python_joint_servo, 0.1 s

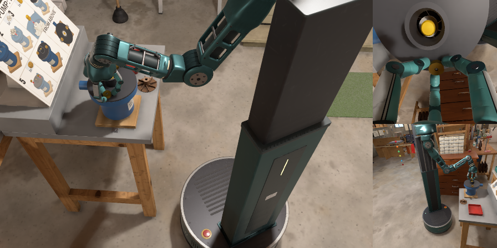R joints -73 24 97 -30 -93 -138, 268 423 185, 0 0 -100, -93 -37 0, 26, tips 0 -19 152, 20 11 152, -19 11 152. Torso joints 774. Base. Camera -533 507 1050, 54 -25 -81, -42 -91 0
arm.servo_j([-1.273, 0.423, 1.686, -0.527, -1.617, -2.404])
arm.gripper.move(0.026)
arm.move_thumb(0.000, -0.019, 0.152)
arm.move_index(0.020, 0.011, 0.152)
arm.move_middle(-0.019, 0.011, 0.152)
torso.move(0.774)
base.move(0.000, 0.000, 0.000)

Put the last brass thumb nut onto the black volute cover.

arm.servo_j([-1.273, 0.423, 1.686, -0.527, -1.616, -2.405])
arm.gripper.move(0.036)
arm.move_thumb(0.000, -0.026, 0.152)
arm.move_index(0.025, 0.014, 0.152)
arm.move_middle(-0.024, 0.014, 0.152)
